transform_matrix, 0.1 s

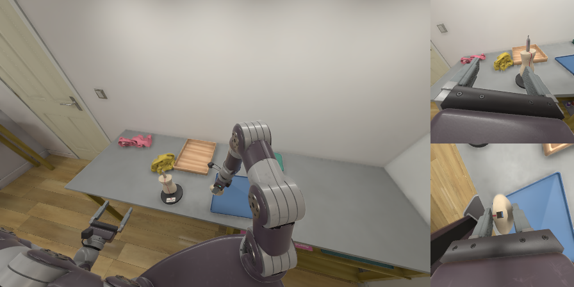R 409 -160 193, 15 26 -95, 75 -66 -6, 43. L 413 302 266, 90 -43 -7, -43 -83 -35, 94. Base. Head -18 43. Camera 21 -24 920, 69 -23 -69, -31 -95 0
right matrix: 0.641 0.752 0.154 0.409 0.706 -0.657 0.264 -0.160 0.300 -0.060 -0.952 0.193; gripper: 0.043
left matrix: -0.093 -0.426 0.900 0.413 -0.348 -0.833 -0.430 0.302 0.933 -0.353 -0.071 0.266; gripper: 0.094
base: 0.000 0.000 0.000
head: -0.318 0.759

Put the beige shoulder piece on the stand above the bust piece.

right matrix: 0.620 0.770 0.150 0.415 0.721 -0.635 0.277 -0.148 0.308 -0.064 -0.949 0.200; gripper: 0.039
left matrix: -0.095 -0.426 0.900 0.412 -0.349 -0.832 -0.431 0.302 0.932 -0.355 -0.070 0.266
